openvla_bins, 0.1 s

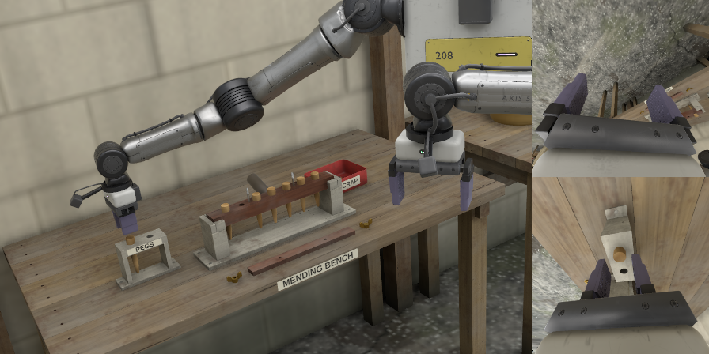R -340 117 1631, 13 91 40, -49 -29 82, 35. L 261 30 1051, 12 91 39, -90 -6 43, 94. Base. Camera 862, -13 -91 -39

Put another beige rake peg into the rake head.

128 128 128 128 128 128 96 128 128 128 128 128 128 255 128 128 128
